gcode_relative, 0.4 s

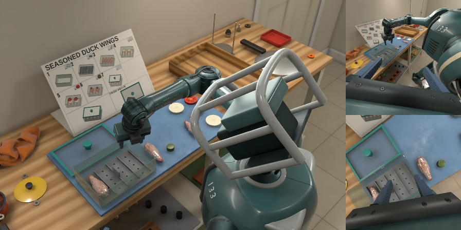R 486 -192 993, 26 -24 -94, -70 -72 -1, 59. L 236 238 1190, 19 -90 -39, -97 -10 -24, 110. Base. Camera -9 576 1921, 30 -68 -66, -91 -41 0

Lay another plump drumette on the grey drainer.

T1 G91 G1 X-25.6 Y-88.6 Z-0.2 A0.1 B-0.1 C-13.5 S58.5
